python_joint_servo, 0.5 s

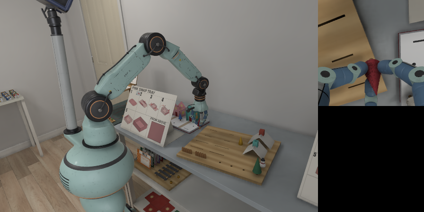R joints 15 43 92 7 41 -71, 527 -129 85, 1 6 -100, 63 77 5, 17, tips 0 -14 146, 16 10 146, -15 9 146. Torso joints 306. Base. Camera -400 -899 701, 59 72 -38, 74 -66 -10
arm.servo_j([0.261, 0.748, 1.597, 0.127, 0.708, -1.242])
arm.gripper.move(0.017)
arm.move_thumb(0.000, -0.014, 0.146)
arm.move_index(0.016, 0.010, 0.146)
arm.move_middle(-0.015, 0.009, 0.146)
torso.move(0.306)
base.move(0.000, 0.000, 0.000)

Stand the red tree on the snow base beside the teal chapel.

arm.servo_j([0.112, 0.828, 1.474, 0.135, 0.742, -1.097])
arm.gripper.move(0.003)
arm.move_thumb(0.000, -0.005, 0.142)
arm.move_index(0.003, 0.002, 0.139)
arm.move_middle(-0.003, 0.002, 0.140)
